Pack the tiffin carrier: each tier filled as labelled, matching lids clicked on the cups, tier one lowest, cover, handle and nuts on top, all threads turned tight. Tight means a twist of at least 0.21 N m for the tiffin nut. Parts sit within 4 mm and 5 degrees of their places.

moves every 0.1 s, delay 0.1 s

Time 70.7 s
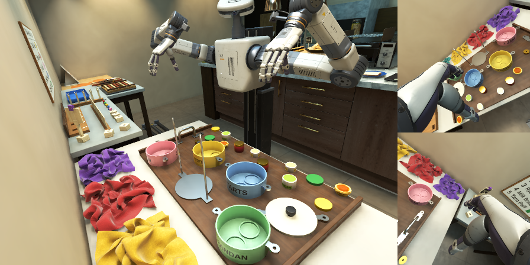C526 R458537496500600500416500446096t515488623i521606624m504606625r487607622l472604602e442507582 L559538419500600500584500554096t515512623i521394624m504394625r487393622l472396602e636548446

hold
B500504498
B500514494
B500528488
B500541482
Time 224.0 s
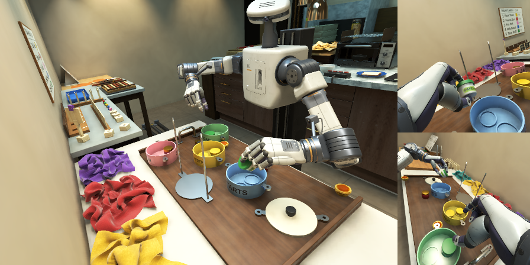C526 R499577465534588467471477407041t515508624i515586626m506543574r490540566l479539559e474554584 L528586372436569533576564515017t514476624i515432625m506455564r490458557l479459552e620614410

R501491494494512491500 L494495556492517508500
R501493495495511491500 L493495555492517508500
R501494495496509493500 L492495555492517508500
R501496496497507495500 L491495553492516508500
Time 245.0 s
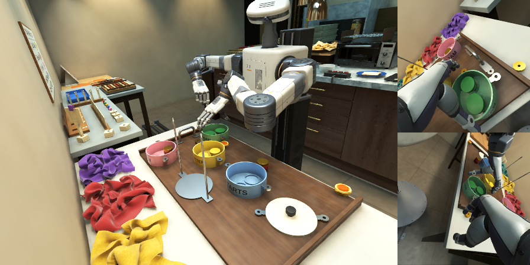C526 R500594530499600501531501405034t515513624i515581626m506543574r490540566l479539560e504549631 L508602471500600500592500539096t515531612i521377612m504376613r487375610l471380589e542561399

L500517500e500490497
L500511500e499492500
hold
hold
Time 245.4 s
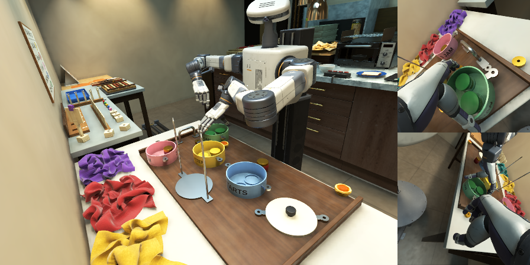C526 R500594530499600501531501405034t515513624i515581626m506543574r490540566l479539560e504549631 L509608471500600500592500539096t515531612i521377612m504376613r487375610l471380589e542558398

hold
Lt500495503i500504504m500506505r500506505l501503503
Lt500489507i500510508m500512509r500512509l501508508
Lt500488507i501511508m500512508r500512508l501508508
Lt500494504i501513508m500513507r500513508l500510508
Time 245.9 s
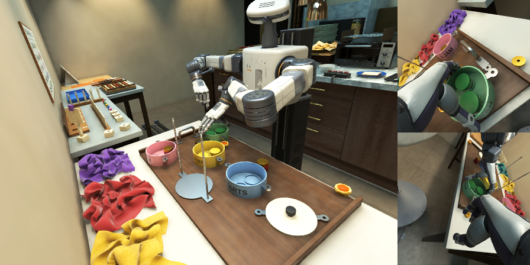C526 R500594530499600501531501405034t515513624i515581626m506543574r490540566l479539560e504549631 L509608471500600500592500539096t515526615i521382617m504383619r487383616l472384593e542558398

Lt500502498i500503501m500501499r500504502
Lt500496501i499505501m500502499
Lt500487505i499507501r501499499
Lt500484507i499507503m501503501r501503501
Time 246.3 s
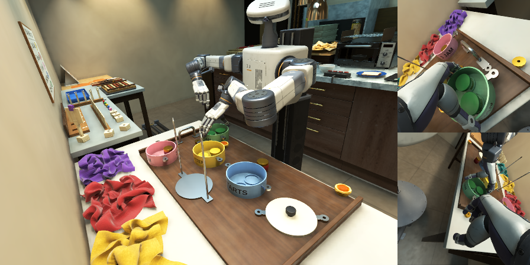C526 R500594530499600501531501405034t515513624i515581626m506543574r490540566l479539560e504549631 L508608471500600500592500539096t515526615i521385618m504385620r487389619l471392599e542557398

Lt500485506i500510505m501507503r500503501l500502502
Lt500485505i500512505m501509503r500504501
Lt499485505i499513505m500509503
Lm500508502
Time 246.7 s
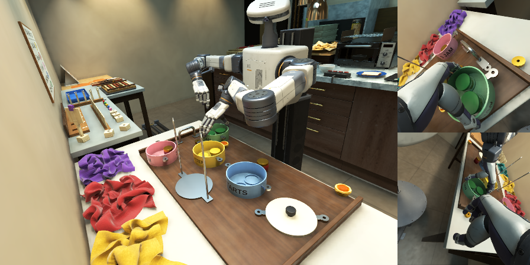C526 R500594530499600501531501405034t515513624i515581626m506543574r490540566l479539560e504549631 L509608471500600500592500539096t516522617i521384619m504385621r487389619l471394601e542557398

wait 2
L500497500
L500490499
L500480499500501500500e500483498
L500469499t497486504m501508502r501503501e499466498
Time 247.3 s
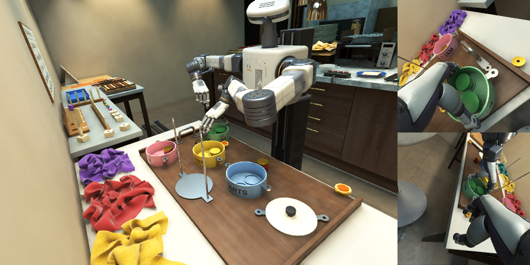C526 R500594530499600501531501405034t515513624i515581626m506543574r490540566l479539560e504549631 L509607471500600500592500539096t516522618i521385619m504385621r487389619l471394601e542557398

L499455498e502454498
L498444496e507444498
L498439493e514448494
L497438490e518456493
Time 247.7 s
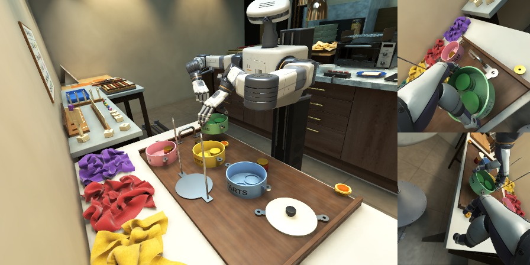C526 R500594530499600501531501405034t515513624i515581626m506543574r490540566l479539560e504549631 L508591470500600500592500538096t516522618i521384619m504385621r487389619l471394601e543541397

L496439486t497487504r502504502e520468492
L494441481e526467490
L492443476e533466488
L490446470500499500500t496487504r501507502e534472487
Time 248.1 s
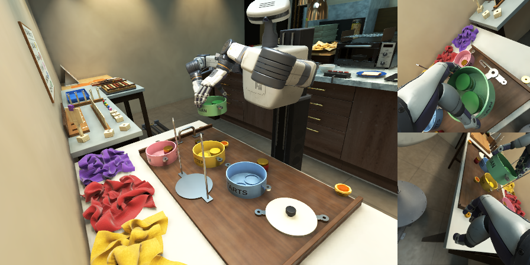C526 R500594530499600501531501405034t515513624i515581626m506543574r490540566l479539560e504549631 L507568465500600500592500538096t516522618i521384619m504385621r487389620l471394601e551526394

L489451463500498500500
L486458456500496500500
L484468451500495500500
L483476447499495500500
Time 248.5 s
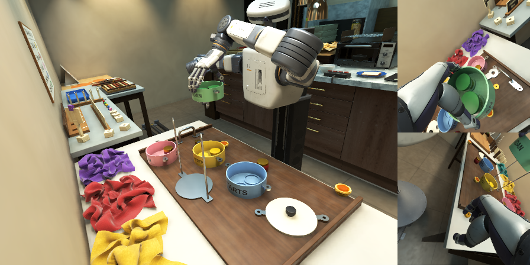C526 R500594530499600501531501405034t515513624i515581626m506543574r490540566l479539560e504549631 L503548451500600501591499541096t515523618i521385619m504385621r487390620l471394601e563519389

L482484444499495500500
L482491442499495500500
L481496441500495501500e520512488
L481499441500496501500e518510490
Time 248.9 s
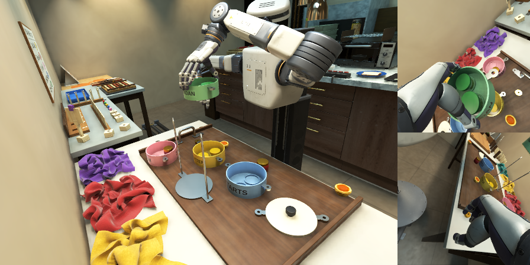C526 R500594530499600501531501405034t515513624i515581626m506543574r490540566l479539560e504549631 L497541429501600500588499547096t515523618i521385619m504385621r487390620l471394601e571523384

L481499441500496501500e513509493
L481500441499496500500t498487504e509508495
L481501442499496500500e506508496
L481504443499496500500e501510497
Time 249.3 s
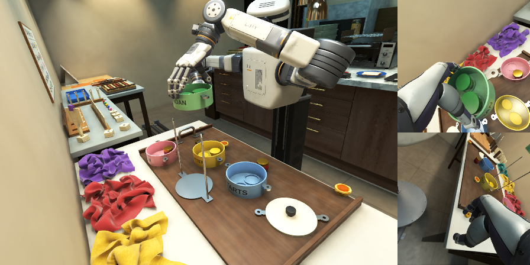C526 R500594530499600501531501405034t515513624i515581626m506543574r490540566l479539560e504549631 L490541406500600501586499551096t515523618i521385619m504385621r487390620l471394601e577526381

L484518452
L488533463500498501500
L494538480
L498532493
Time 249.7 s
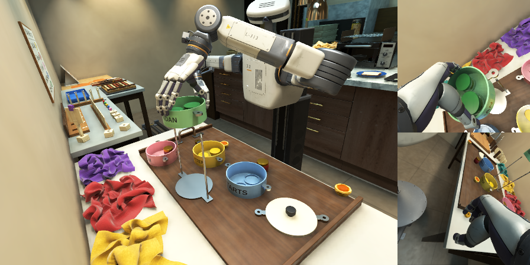C526 R500594530499600501531501405034t515513624i515581626m506543574r490540566l479539560e504549631 L484548387501600500584499555096t515523618i521385619m504385621r487390620l471394601e578532379

L500517501499500500500
L500506502
Lt498488503i498511504r502508502
hold
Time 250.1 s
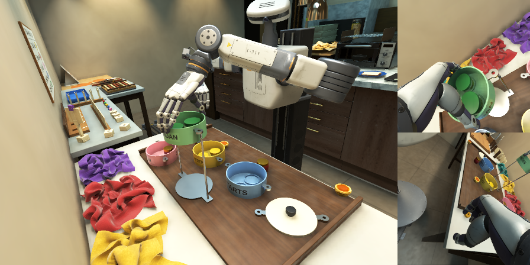C526 R500594530499600501531501405034t515513624i515581626m506543574r490540566l479539560e504549631 L483557384500600500583500555096t515523618i521385619m504385621r487390620l471394601e580536378

hold
L501500505500499500500
L502501508t496489503
L502502507
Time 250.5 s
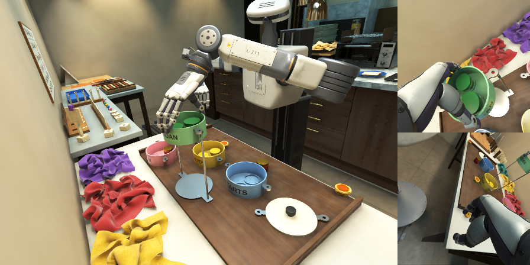C526 R500594530499600501531501405034t515513624i515581626m506543574r490540566l479539560e504549631 L484557385500600500583500555096t517522618i521384619m504385621r487390620l471394601e580536378

L501502503
L501502501
L501503500t495489503
L500506500
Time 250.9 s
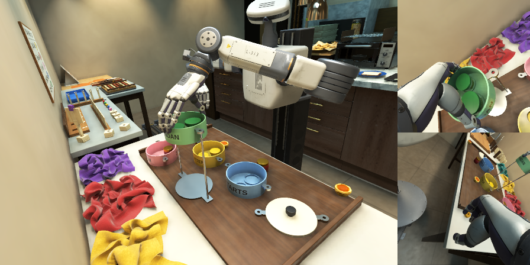C526 R500594530499600501531501405034t515513624i515581626m506543574r490540566l479539560e504549631 L484558387500600500583500556096t516522618i521384619m504385621r487390620l471394601e580536378

L500508500
hold
hold
hold
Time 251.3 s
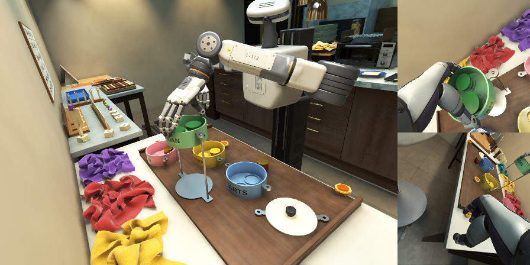C526 R500594530499600501531501405034t515513624i515581626m506543574r490540566l479539560e504549631 L484561387501600500583500556096t516522618i521384619m504385621r487390620l471394601e581537378

Lt495490503m501507502
hold
hold
L501500500
L501501501
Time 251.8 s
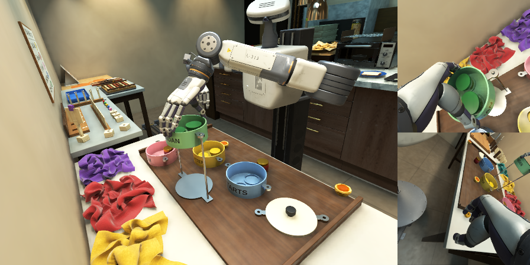C526 R500594530499600501531501405034t515513624i515581626m506543574r490540566l479539560e504549631 L484561387500600500583500556096t515523618i521385619m504385621r487390620l471394601e581537378

L501503501
L500504500
L500504500
L500503500
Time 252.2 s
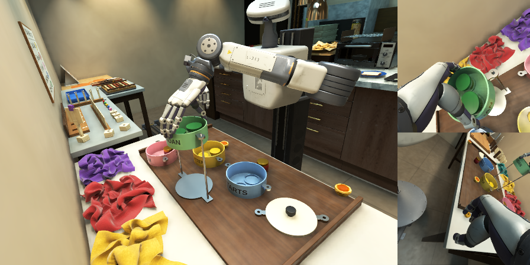C526 R500594530499600501531501405034t515513624i515581626m506543574r490540566l479539560e504549631 L484562387500600500583500556096t515523618i521385619m504385621r487390620l471394601e581538378

hold
hold
hold
L500510500
L500522500
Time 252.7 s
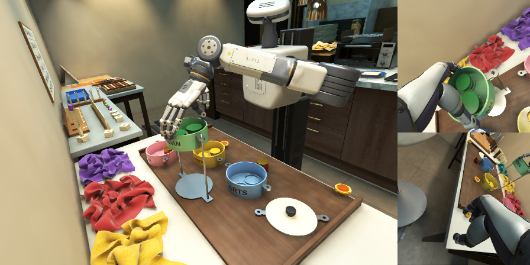C526 R500594530499600501531501405034t515513624i515581626m506543574r490540566l479539560e504549631 L484563387500600500583500556096t515523618i521385619m504385621r487390620l471394601e581538377

L500536500e507512497
L500544500e508513497
L500549500e508515497
L500550500t497490503m500507501e505516498
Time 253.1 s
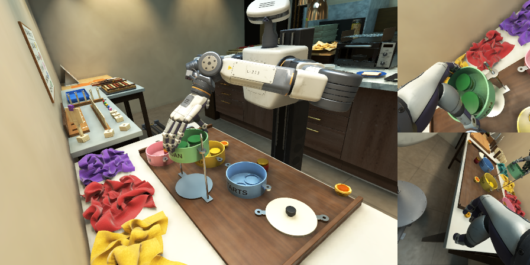C526 R500594530499600501531501405034t515513624i515581626m506543574r490540566l479539560e504549631 L484575387500600500583500556096t515523618i521385619m504385621r487390620l471394601e583542377

L500549501e505516498
L500549500e504515499
L501542500
L500532500
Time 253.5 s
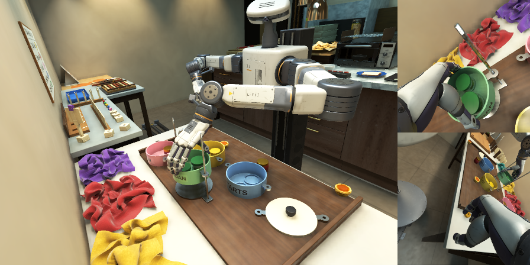C526 R500594530499600501531501405034t515513624i515581626m506543574r490540566l479539560e504549631 L484595387500600500583500556096t515523618i521385619m504385621r487390620l471394601e584549376

L500521501
L500513501
L501507500
L500502500
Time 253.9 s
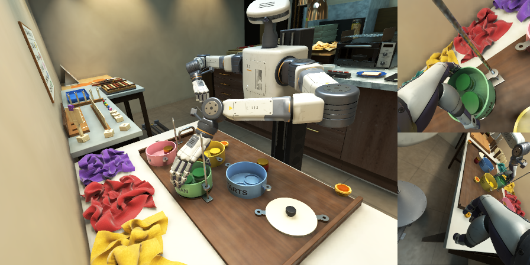C526 R500594530499600501531501405034t515513624i515581626m506543574r490540566l479539560e504549631 L484605387501600500583500556096t515523618i521385619m504386621r487390620l471394601e584552376

hold
L500500500500500500500
hold
Lt499495502i499506502m500503501r501504501
Lt500499500i500500501m500500501r500500501
Lt499502499i500498499m500498499r500498499l500498498
Lt503504497i500496497m500496497r500496497l500496497
Lt500508494i500493493m500491492r501490492l500489491
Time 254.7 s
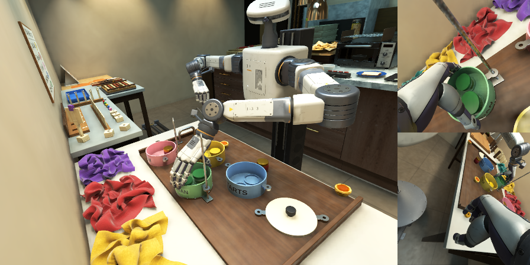C526 R500594530499600501531501405034t515513624i515581626m506543574r490540566l479539560e504549631 L484606387500600500583500556096t516524617i521382618m504384621r487388620l472394601e585552376

Lt499508493i500493493m500492493r501490492
Lt498503497i500496497m500495496r500491493
Lt499499500i499500500m500499499r500496497
L500495500i500501501l499496496
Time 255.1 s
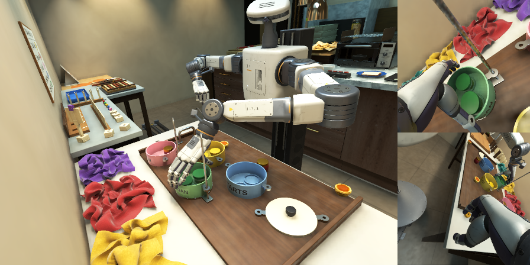C526 R500594530499600501531501405034t515513624i515581626m506543574r490540566l479539560e504549631 L484606387500600500583500556096t515532611i521376612m504376614r488378611l472386595e585552376

L500484500m500501500l499496496
L506474504t500499501l499496496
L517467511l499496496
L531471519l499496496
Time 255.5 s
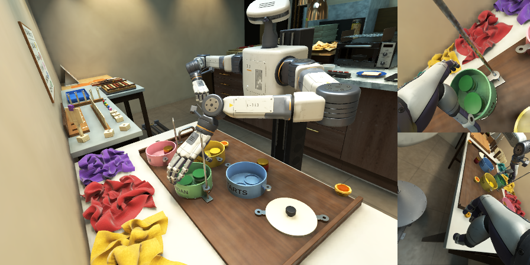C526 R500594530499600501531501405034t515513624i515581626m506543574r490540566l479539560e504549631 L485601387500600500583500556096t515530612i521377613m504376614r488376610l472385594e585551376

L540478525l499496496
L547487528
L548489527e532493499
L549489518500502499500
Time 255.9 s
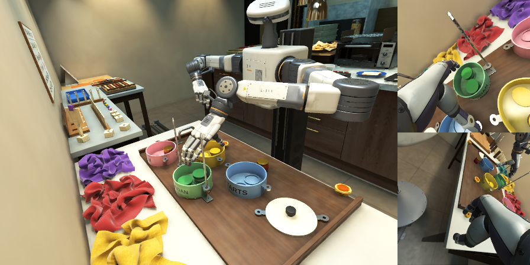C526 R500594530499600501531501405034t515513624i515581626m506543574r490540566l479539560e504549631 L499592396500600500583500556096t515529613i521377613m504377614r488376610l471382592e595549375

L551488504500504499500
L547489485501507499500
L540490468501509500500
L529492463501509500500
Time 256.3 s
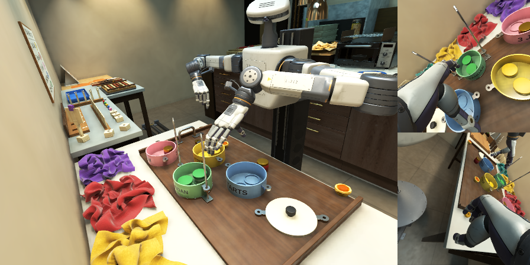C526 R500594530500600501531501405034t515513624i515581626m506543574r490540566l479539560e504549631 L517587399500600499586500552096t515529613i521377613m504377614r488376610l471382591e614547376

L519494468500508500500
L510497480500505500500
L504499490
hold
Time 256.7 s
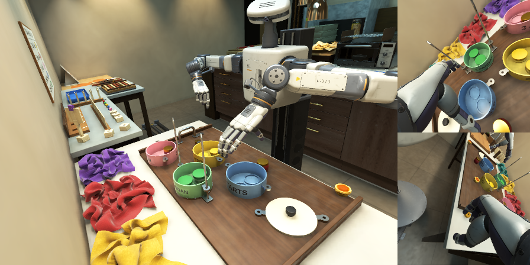C526 R500594530499600501531501405034t515513624i515581626m506543574r490540566l479539560e504549631 L527585388500600500591500542096t515529613i521377613m504377614r488376610l471382591e630548380

hold
hold
R500498500 L500498500
R500491500e500489500 L500491500e500492500
R500482500e500481500 L500482500e500483500
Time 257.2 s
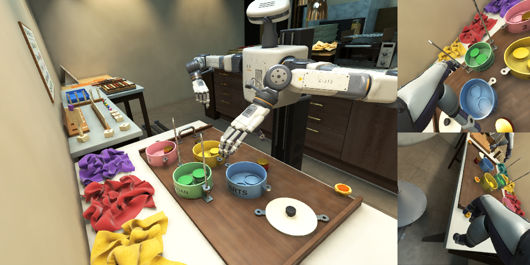C526 R500594530499600501531501405034t515513624i515581626m506543574r490540566l479539560e504549631 L527584387500600500591500542096t515529613i521377613m504377614r488376610l471382591e630548381

R500475500e500475500 L500475500e499477500
R500473500e500476500 L500473500e499477500
R500475500e500477500 L500474500e499478500
R500480500e500479500 L500479500e500478500
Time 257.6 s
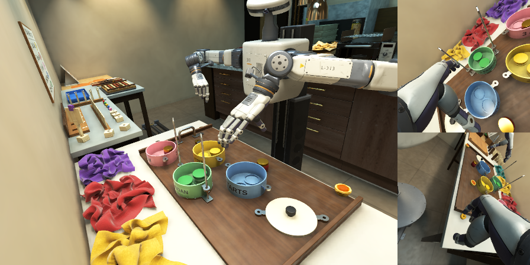C526 R500584530499600501531501405034t515513624i515581626m506543574r490540566l479539560e504540631 L527574387500600500591500542096t515529613i521377613m504377614r488376610l471382591e630540380

R500487500e500482500 L500487500e501480500
hold
hold
hold
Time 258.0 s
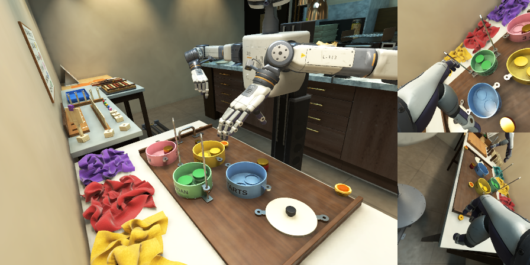C526 R500580530499600501531501405034t515513624i515581626m506543574r490540566l479539560e504533631 L527570387500600500591500542096t515529613i521377613m504377614r488376610l471382591e630533381

hold
hold
B500500501
B501499509
R499500500 L499500500 B501499525
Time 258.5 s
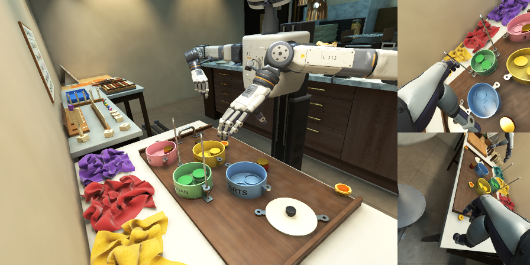C526 R500580530499600501531501405034t515513624i515581626m506543574r490540566l479539560e504534631 L527570387500600500591500542096t515529613i521377613m504377614r488376610l471382591e630533381

B500499542
B500499556
B500499564
B500499568
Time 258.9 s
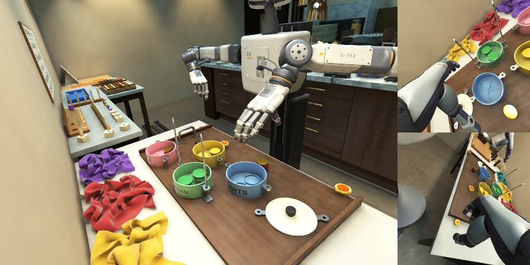C526 R499580520499600501541501409034t515513624i515581626m506543574r490540566l479539560e492534621 L541570381500600500585500552096t515529613i521377613m504377614r488376610l471382591e644533385

B500499566
B500498557
B500499545
B500499529
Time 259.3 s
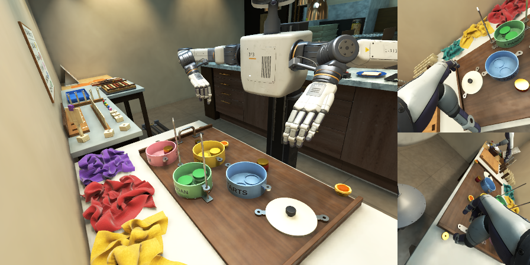C526 R500580502499600501557502418034t515513624i515581626m506543574r490540566l479539560e474534601 L568570373499600500574500567096t515529613i521377613m504377614r488376610l471382591e669533398

hold
hold
hold
hold
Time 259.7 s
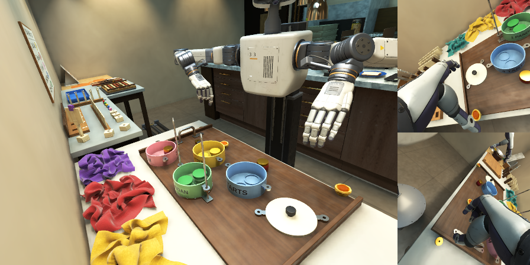C526 R501580497499600501562501421034t515513624i515581626m506543574r490540566l479539560e470534594 L575570373500600500571500571096t515529613i521377613m504377614r488376610l471382591e675533402

hold
R501500498t500501500i500499500
R504502490t500504500i500497500
R509504480t500508499i501493499m500500497r500500498l500500498
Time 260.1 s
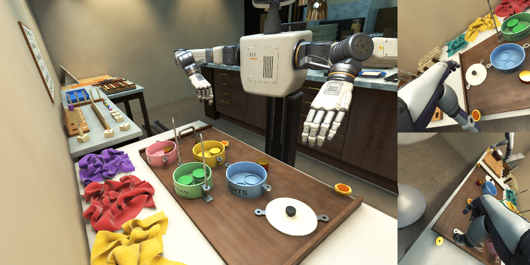C526 R501580498499600501561501421034t515513624i515581626m506543574r490540566l479539560e470534595 L575570373500600500571500571096t515529613i521377613m504377614r488376610l471382591e674533402

R515507466500501500500t500501500i500499500m500500501r500500501l500501500
R520509455m500500501r500500501
R522510450500502500500l500500501
R523510448e479500433
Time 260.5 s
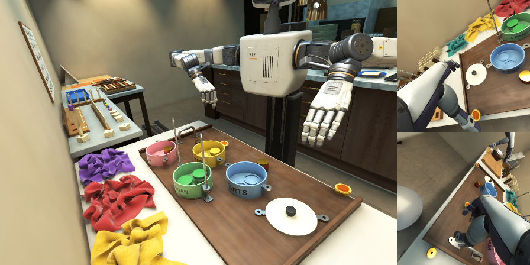C526 R506582486499600501561502421029t515516624i515578626m506543574r490540566l479539559e463534580 L575570373500600500571500571096t515529613i521377613m504377614r488376610l471382591e674533402

R523509449499502500500e485499433
R523509448
R523509449499501500500
R523510448499501500500
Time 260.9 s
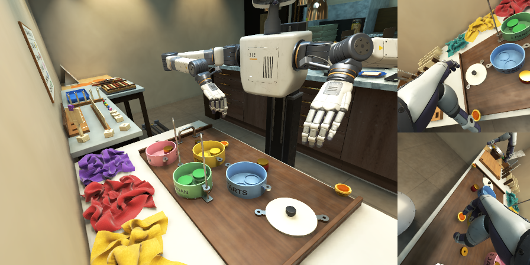C526 R516586466499600501559501419031t515515624i515579626m506543574r490540566l478539560e457535554 L575570373500600500571500571096t515529613i521377613m504377614r488376610l471382591e674534402

R523510448499502500500
R523510449e509505442
R523510450e513503444
R522510450499501500500
